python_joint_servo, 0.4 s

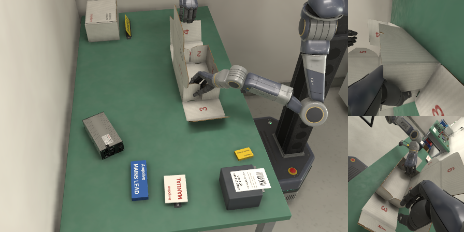R joints 53 82 -70 95 104 -89 -49, 446 -183 223, 7 -13 -99, -1 99 -13, 18, tips 15 24 125, 21 55 126, 4 58 125, -12 58 121, -28 61 110. L joints 79 30 -98 108 52 -53 -81, 470 105 41, 66 0 -75, -1 100 -1, 0, tips 14 -41 124, 22 -53 127, 6 -52 124, -13 -50 121, -27 -49 109. Torso joints 565. Base. Camera 705 1146 1019, -9 -68 -72, -99 15 -1
right.servo_j([0.927, 1.429, -1.217, 1.658, 1.807, -1.553, -0.858])
right.gripper.move(0.018)
right.move_thumb(0.015, 0.024, 0.125)
right.move_index(0.021, 0.055, 0.126)
right.move_middle(0.004, 0.058, 0.125)
right.move_ring(-0.012, 0.058, 0.121)
right.move_little(-0.028, 0.061, 0.110)
left.servo_j([1.374, 0.518, -1.709, 1.892, 0.904, -0.918, -1.422])
left.gripper.move(0.000)
left.move_thumb(0.014, -0.041, 0.124)
left.move_index(0.022, -0.053, 0.127)
left.move_middle(0.006, -0.052, 0.124)
left.move_ring(-0.013, -0.050, 0.121)
left.move_little(-0.027, -0.049, 0.109)
torso.move(0.565)
base.move(0.000, 0.000, 0.000)

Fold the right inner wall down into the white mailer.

right.servo_j([1.116, 1.333, -1.185, 1.445, 1.917, -1.707, -1.206])
right.gripper.move(0.082)
right.move_thumb(0.015, -0.005, 0.125)
right.move_index(0.021, 0.094, 0.126)
right.move_middle(0.004, 0.091, 0.126)
right.move_ring(-0.012, 0.093, 0.122)
right.move_little(-0.027, 0.093, 0.108)
left.servo_j([1.400, 0.512, -1.740, 1.875, 0.915, -0.888, -1.463])
left.move_thumb(0.021, -0.082, 0.100)
left.move_index(0.018, -0.027, 0.114)
left.move_middle(0.005, -0.044, 0.120)
left.move_ring(-0.012, -0.046, 0.119)
left.move_little(-0.027, -0.049, 0.108)
